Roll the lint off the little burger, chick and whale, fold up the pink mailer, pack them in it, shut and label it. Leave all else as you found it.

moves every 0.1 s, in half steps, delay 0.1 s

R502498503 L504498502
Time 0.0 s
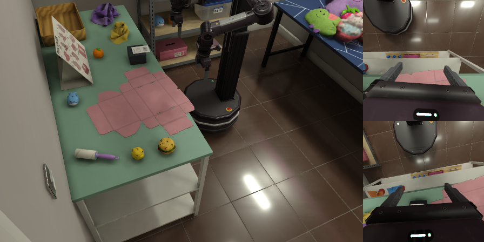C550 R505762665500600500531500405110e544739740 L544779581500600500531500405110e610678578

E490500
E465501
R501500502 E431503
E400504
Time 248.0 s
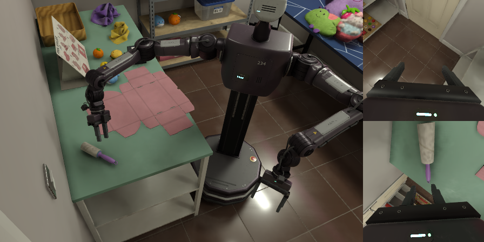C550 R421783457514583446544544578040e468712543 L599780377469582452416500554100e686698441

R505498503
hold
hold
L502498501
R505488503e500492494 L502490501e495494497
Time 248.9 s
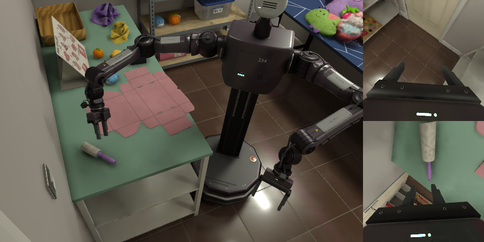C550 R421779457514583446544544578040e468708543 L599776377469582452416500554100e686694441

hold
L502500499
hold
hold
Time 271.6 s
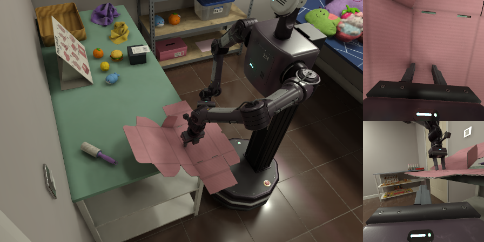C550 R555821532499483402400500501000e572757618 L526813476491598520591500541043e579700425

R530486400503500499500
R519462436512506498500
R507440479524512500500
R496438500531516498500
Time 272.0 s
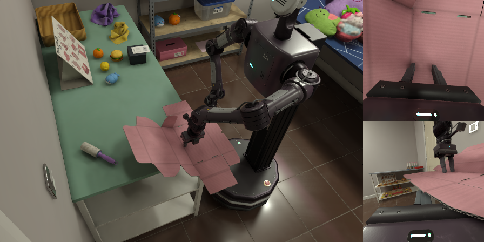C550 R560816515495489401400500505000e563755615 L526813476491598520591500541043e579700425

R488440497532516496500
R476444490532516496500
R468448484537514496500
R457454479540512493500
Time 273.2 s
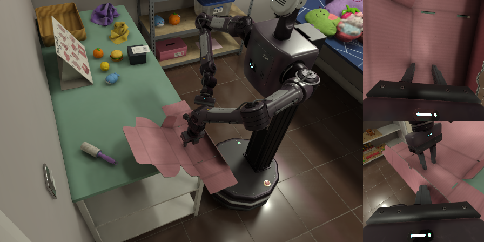C550 R541799506482562423403500523000e546723628 L526813476491598520591500542043e579700425

R561510531449498513500
R549522523454496511500
R539526517462492508500
R525518508478494506500
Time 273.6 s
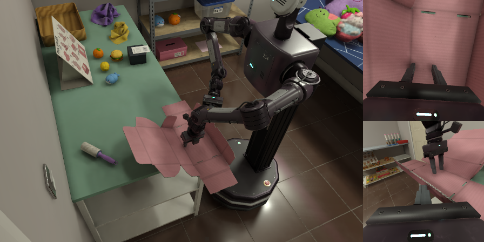C550 R554801513481526405402500520000e553729631 L526813476491598520591500542043e579700425

R512508503
hold
hold
hold
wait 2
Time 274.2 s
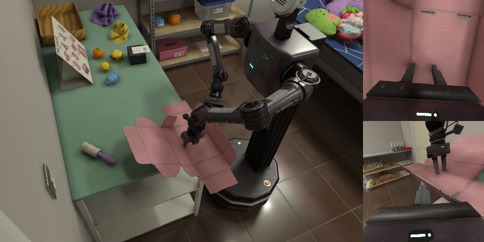C550 R557803514482519404402500518000e554733629 L526813476491598520591500542043e579700425

R499502497
hold
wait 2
R487504540508500491500
R471508581513502486500
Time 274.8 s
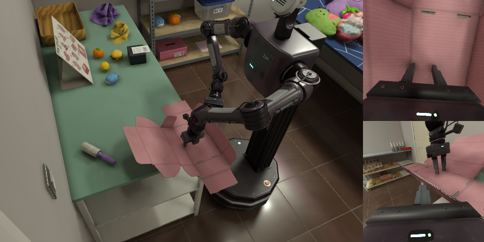C550 R556803514482519404402500518000e554734629 L526813476491598520591500542043e579700425

R467506597497500501500
R470502596485496520500
R464504589503490514500
R457506575529486499500
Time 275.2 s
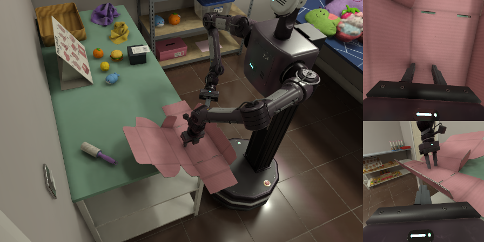C550 R550804533482519403402499518000e557724636 L526813476491598520591500542043e579700425

R458512547534490491500
R469518517528494490500
R495512476516496494500
R513500449507498499500
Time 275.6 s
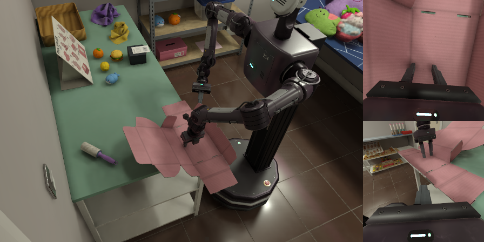C550 R541807544491538408400499510000e559711641 L526813476491598520591500542043e579700425

R495484450509498499500
R468470462515496500500
R464466463518492499500
R471472457520490498500
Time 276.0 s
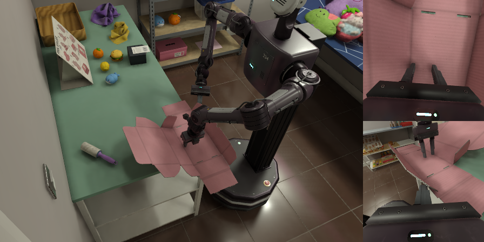C550 R539804535493546411400500508000e558711640 L526813476491598520591500542043e579700425

R480480450524488500500
R490488448526484500500e463512475
R500496450526480500500e454518465
R505502454525476502500e450520459
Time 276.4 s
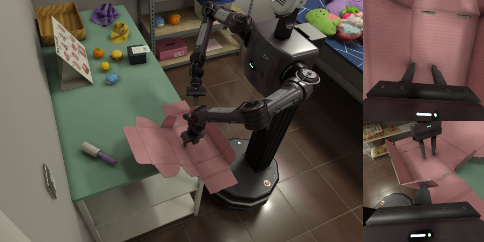C550 R535800525502561421400500498000e553711637 L526813476491598520591500542043e579700425

R513508455523474503500
R519510456522472505500
R526514461524468506500
R531518468525464507500
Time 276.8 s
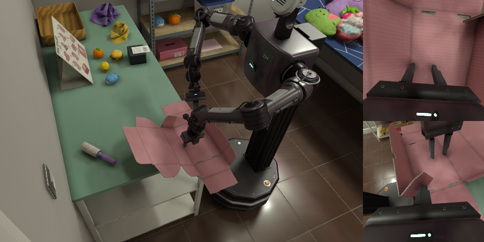C550 R537801515514574434402499478000e542716627 L526813476491598520591500542043e579700425

R536520478523468508500
R532518487515478506500
R507504503500500500500
R478486516487520494500
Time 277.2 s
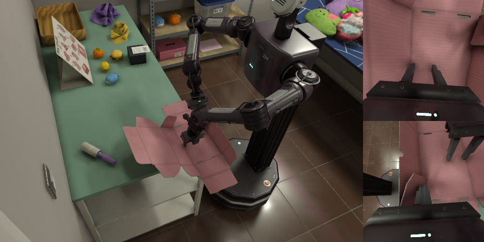C550 R543805510523584451410500457000e532720614 L526813476491598520591500542043e579700425

R463478525481528494500
R463480530477532492500
R470484548469540491500
R480486567464544493500
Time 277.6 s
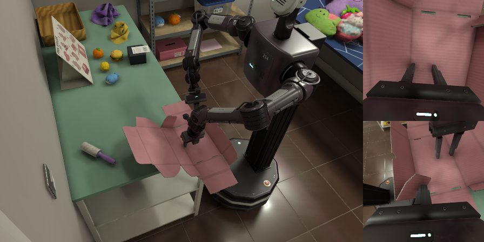C550 R537801515516576437403500475000e540717625 L526813476491598520591500542043e579700425

R489482565475528498500
R496476544488512503500
R497482523485520515500
R500492515474536526500
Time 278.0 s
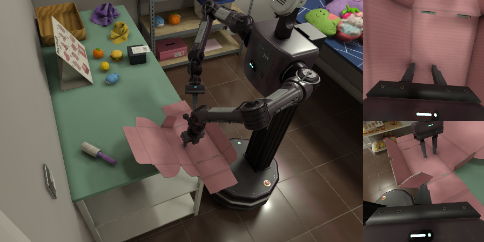C550 R534797528502562422400499496000e555708639 L526813476491598520591500542043e579700425

R502496520467544527500
R503496528461548525500
R510498542464554508500
R520508559469562487500
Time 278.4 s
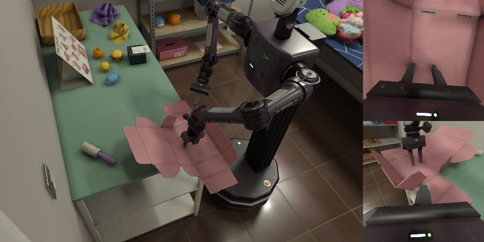C550 R534796533467540414406484529000e559710641 L526813476491598520591500542043e579700425

R525534559476554481500
R520570545488534488500
R508594521498518495500
R497604497
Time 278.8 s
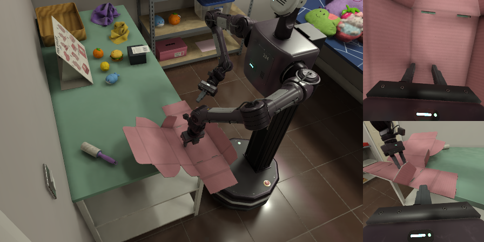C550 R538803545441531425422500562000e559724637 L526813476491598520591500542043e579700425

R476580464
R451538431
R449490437500494500500
R469450467500484500500
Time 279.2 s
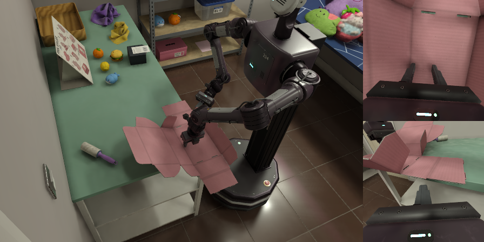C550 R532820538439531427424500564000e558739628 L526813476491598520591500542043e579700425

R484432482506470496500
R488430477511456494500
R493440471514454493500
R500458470514460493500
